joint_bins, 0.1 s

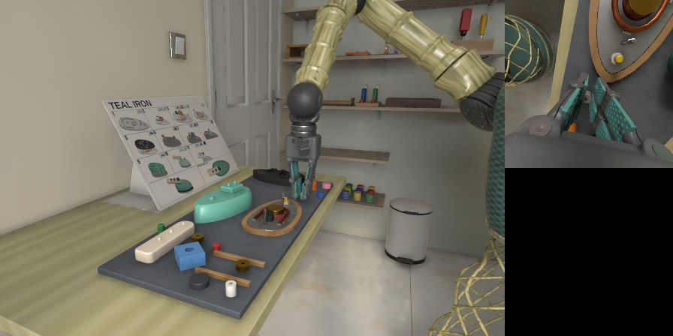R joints 140 31 28 123 -62 -47 -1, 612 -187 39, 0 0 -100, 85 -52 0, 14. Torso joints 510. Camera 830 582 306, -11 -96 -25, -99 12 0

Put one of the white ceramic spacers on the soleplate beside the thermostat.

130 129 129 128 130 125 127 22 128
